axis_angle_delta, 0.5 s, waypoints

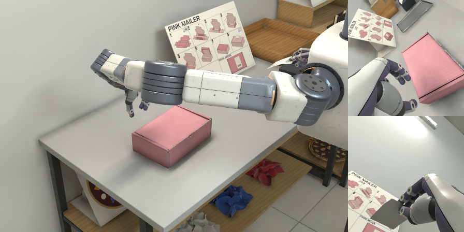R 372 -395 167, 97 -1 -26, 26 -1 97, 0, tips 15 39 124, 25 50 126, 6 51 125, -10 43 56, -22 42 51. L 596 248 173, 2 0 -100, -2 100 0, 40, tips 15 -19 124, 23 -74 125, 6 -74 125, -10 -40 67, -21 -39 60. Base. Camera -285 1171 967, 52 -66 -54, -78 -62 0

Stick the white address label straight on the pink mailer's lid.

right position: 3.3 12.1 0.1; rotation: -0.04 0.08 1.00 0.4; thumb: 0.1 0.8 -0.2; index: -0.2 -0.5 -0.2; middle: 0.0 -0.4 -0.2; ring: 0.0 0.0 0.0; little: 0.0 0.0 0.0
left position: 0.0 0.0 0.0; gripper: 4.0; thumb: 0.0 0.0 0.0; index: 0.0 0.0 0.0; middle: 0.1 0.0 0.0; ring: 0.0 0.0 0.0; little: 0.0 0.0 0.0
base: 0.0 0.0 0.0
